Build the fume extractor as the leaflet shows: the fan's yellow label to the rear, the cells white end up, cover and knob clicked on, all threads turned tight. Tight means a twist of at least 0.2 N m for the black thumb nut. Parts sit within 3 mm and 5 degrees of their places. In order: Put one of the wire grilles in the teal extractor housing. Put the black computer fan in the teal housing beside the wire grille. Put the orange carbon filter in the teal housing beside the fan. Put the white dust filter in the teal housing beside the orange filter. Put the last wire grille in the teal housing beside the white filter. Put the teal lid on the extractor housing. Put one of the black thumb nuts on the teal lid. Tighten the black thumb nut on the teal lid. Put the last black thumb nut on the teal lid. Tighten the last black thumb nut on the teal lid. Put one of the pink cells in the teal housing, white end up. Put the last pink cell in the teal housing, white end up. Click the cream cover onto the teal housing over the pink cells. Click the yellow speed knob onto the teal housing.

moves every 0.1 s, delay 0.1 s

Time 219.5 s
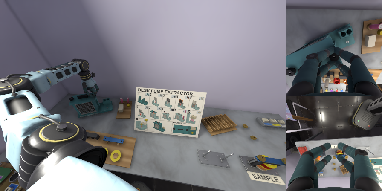C542 R657576234500600500402500521015t519484631i519516631m481516631r481485631e605518178 L409615382500600500597500477000t519505631i519494631m481495631r481505631e399551307 E536542

L500499499500573500500
L500499499500573499500
L500499499500573499500
L500499499500573499500
L500499499500573500500
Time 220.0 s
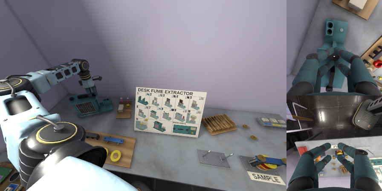C542 R657576234500600500402500521015t519484631i519516631m481516631r481485631e605518178 L409615382500600500530500405000t519505631i519494631m481495631r481506631e399551306 E536542

L500499499500573500500
L500499499500573500500
L500499499500573500500
L500499499500573500500
L500499499500573500500
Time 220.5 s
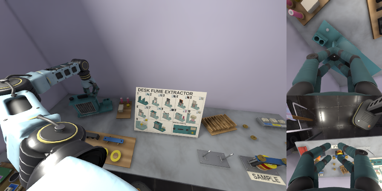C542 R657576234500600500402500521015t519484631i519516631m481516631r481485631e605518178 L409615382500600500434500425000t519503630i519496630m481495631r481506631e399551306 E536542

L499499499500573500500
L499499499500573500500
L499499499500573500500t499492496i500516492m500516491r500484491
L500499499500563500500t499494497i500514493m500513493r500486493
L499499499500542500500t499494497i500516493m500514493r500485493
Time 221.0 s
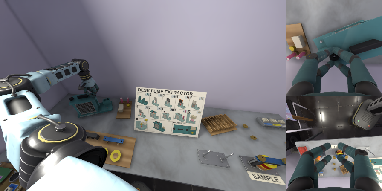C542 R657576234500600500402500521015t519484631i519516631m481516631r481485631e605518178 L409615382500600500402500518000t520502629i519493631m481495631r481506631e398551307 E536542

Lt499494497i500515493m500511494r500488494
hold
Lt499495498i500516492m500512494r500485492
Lt499494497i500518490m500514492r500483491
Li500519490m500515492r500482490
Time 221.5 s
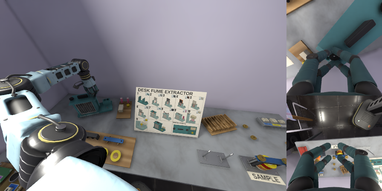C542 R657576234500600500402500521015t519484631i519516631m481516631r481485631e605518178 L409615382500600500415500552000t519500628i519494631m481498630r481506631e399551307 E536542

Lt499500499i500512493m500508495r500489493
Lt499513502i500496498m500492500r500504498
Lt499523503i500484499m500479501r500517500
Lt500524503i500480500m500477502r500519501
Lt500520502i500481501m500477502r500517501
Lt500507500i500491500m500489500r500508500
Lt500501500i500498500m500497500
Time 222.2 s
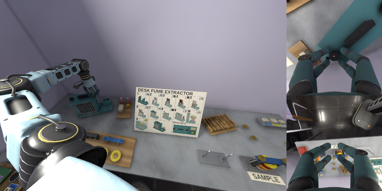C542 R657576234500600500402500521015t519484631i519516631m481516631r481485631e605518178 L409615382500600500415500552030t519524631i519478631m481478631r481522631e399551307 E536542

Lt500498500
hold
Lm500501500
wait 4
L501499501
L503500504
L505500506
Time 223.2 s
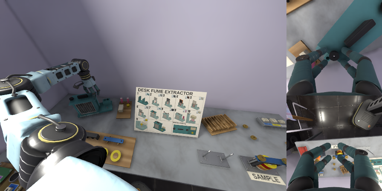C542 R657576234500600500402500521015t519484631i519516631m481516631r481485631e605518178 L409615382500600500415500552033t519525631i519475631m481475631r481525631e399551307 E536542

L505500507
L505500507
L504499507
L504499504
L502499502
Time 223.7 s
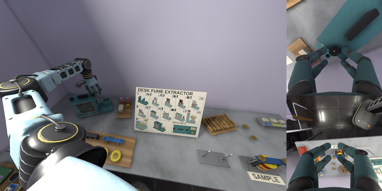C542 R657576234500600500402500521015t519484631i519516631m481516631r481485631e605518178 L411615385500600499415500552033t519525631i519475631m481475631r481525631e401553310 E536542

hold
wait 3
L499499498501499500500t500495500i500504500m500505500r500496500
hold
Lt500495500r500496500
Lt500495500i500504500m500505500r500496500
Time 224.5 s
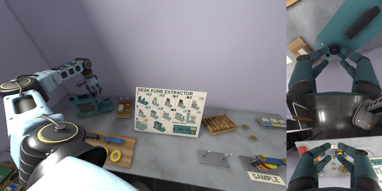C542 R657576234500600500402500521015t519484631i519516631m481516631r481485631e605518178 L411615386500600500414500551028t519521631i519478631m481478631r481523631e401553310 E536542

Lt500499500i500504500m500504500r500496500
L500500499m500504500r500496500
Li500499500m500504500r500496500
Lm500504500r500496500
Lm500504500r500496500
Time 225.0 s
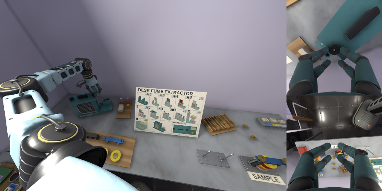C542 R657576234500600500402500521015t519484631i519516631m481516631r481485631e605518178 L411615386500600500414500551024t519520631i519480631m481483631r481518631e401553310 E536542

Lm500504500r500496500
Lm500504500r500496500
Lm500504500r500496500
Lm500504500r500501500
Lm500504500
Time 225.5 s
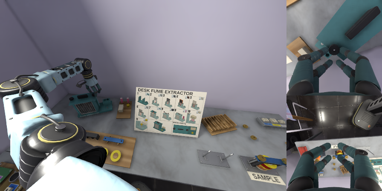C542 R657576234500600500402500521015t519484631i519516631m481516631r481485631e605518178 L411615386500600500414500551025t519520631i519479631m481489631r481512631e401553310 E536542

Lm500504500
Lt500492498i500511497m500510496r500489496
Lt500477489i500534483m500530479r500467480
Lt500465478i500548464m500541459r500455460
L500499498500502500500t500463474i500550457m500541454r500456455
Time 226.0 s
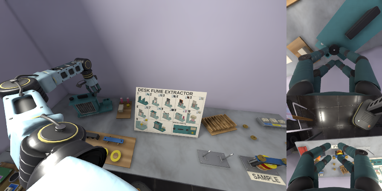C542 R657576234500600500402500521015t519484631i519516631m481516631r481485631e605518178 L411615386500600500414500551021t519518631i519481630m481497629r481508629e401553310 E536542

L501500498500509500500t500464476
L503501497500517500500i500550456m500540456r500457456
L504501496500522500500t500465477
L504502495500525500500
L503502495500526500500
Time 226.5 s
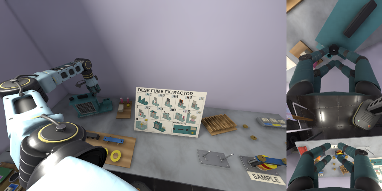C542 R657576234500600500402500521015t519484631i519516631m481516631r481485631e605518178 L412616386500600500423500563019t519516629i519482630m481498628r481507628e401553310 E536542

L503501495500526500500
L502501496500519500500
hold
hold
hold
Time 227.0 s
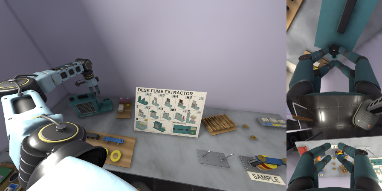C542 R657576234500600500402500521015t519484631i519516631m481516631r481485631e605518178 L413616385500600500444500583018t519516629i519482630m481498628r481507628e400553309 E536542

hold
L501501496501510500500
L502501495501518500500
L502501495500518500500
L501501496
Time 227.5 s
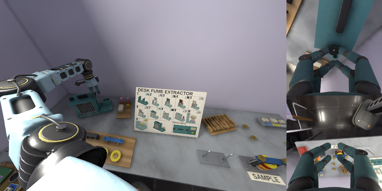C542 R657576234500600500402500521015t519484631i519516631m481516631r481485631e605518178 L413616384500600500449500586018t519516629i519482630m481498628r481507628e400552309 E536542

hold
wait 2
L500500498t499472485i500542471m500534470r500464470
Lt500490496i500517493m500514492r500485492
Lt500501500i500499500m500499500r500501500
Lt500503500i500497500m500497500r500503500
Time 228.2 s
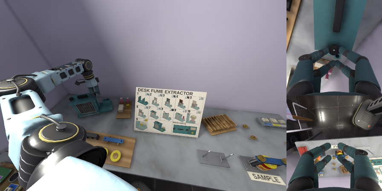C542 R657576234500600500402500521015t519484631i519516631m481516631r481485631e605518178 L413616384500600500460500592020t520518630i519481630m481497629r481507629e400552309 E536542

Lt500504500i500495500m500496500r500505500
Lt499508500i500492500m500484501r500512501
L500499499t499509501m500483502r500513502
Lt499504501i500499501m500485502r500511502
Lt500499501m500491501r500507501
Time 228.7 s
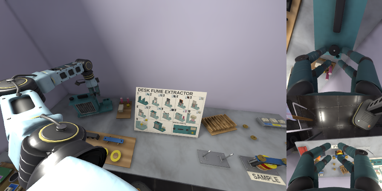C542 R657576234500600500402500521015t519484631i519516631m481516631r481485631e605518178 L413616384500600500461500592038t519527630i519473630m481482630r481519630e400552309 E536542

hold
L501494499i500501500
L504485500501501500500t500499500
L513478502501503500500t500497500i500505499m500504499r500496499
L526476505500506500500t500489497i500519494m500518494r500482494
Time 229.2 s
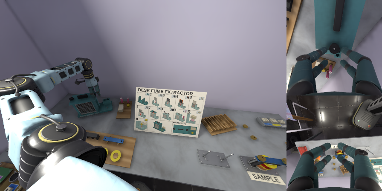C542 R657576234500600500402500521015t519484631i519516631m481516631r481485631e605518178 L414613384500600500461500592033t519525631i519476631m481476631r481524631e400552308 E536542

L541481508500512500500t500495499i500508498m500508498r500492498
L556489512500519500500t500486495i500520492m500520492r500480492
L565495514500524500500t500504502i500491503m500491503r500509503
L570499515500527499500e532517532
L569500515500527499500e536515530
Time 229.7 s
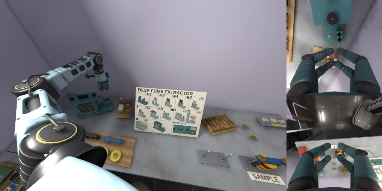C542 R657576234500600500402500521015t519484631i519516631m481516631r481485631e605518178 L430608388500600500479500598006t519513628i519492627m481492626r481508626e405556315 E536542

L564500514501524500500r500507502e537512528
L553500511501518500500e534509524
L541500508501512500500i500499500e527506517
L526500505
L514500502
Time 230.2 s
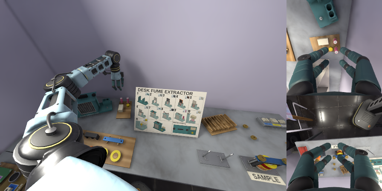C542 R657576234500600500402500521015t519484631i519516631m481516631r481485631e605518177 L456608394500600500511500599027t519521631i519478631m481478631r481522631e419561326 E536542

hold
hold
hold
hold
L498502494500492500500
L497505489500482500500t500502500i500498500m500498500r500502500
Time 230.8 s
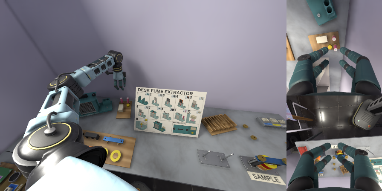C542 R657576234500600500402500521015t519484631i519516631m481516631r481485631e605518178 L458608394501600500512500599027t519521631i519478631m481478631r481522631e421561327 E536542

L495508485500469500500
L494510483500458500500
L494511484500450499500
L494512486499445499500
L494512489499443499500
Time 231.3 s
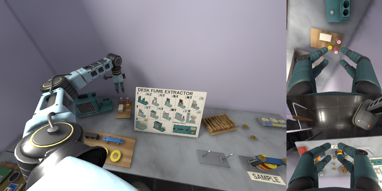C542 R657576234500600500402500521015t519484631i519516631m481516631r481485631e605518178 L457611389500600501469499595031t519523631i519476631m481476631r481524631e416561324 E536542

L495512491499441500500
L495512493500441500500
L495512494500441500500
L495511496500441500500
L495511497500441500500
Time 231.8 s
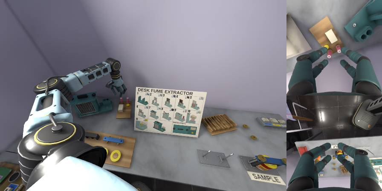C542 R657576234500600500402500521015t519484631i519516631m481516631r481485631e605518178 L455616386500600501409500542031t519523631i519476631m481476631r481524631e413561321 E536542

L495511498500441500500
L495512499500441500500
L495511501500441499500e500499500
L495512502500441499500
L494511503500441500500
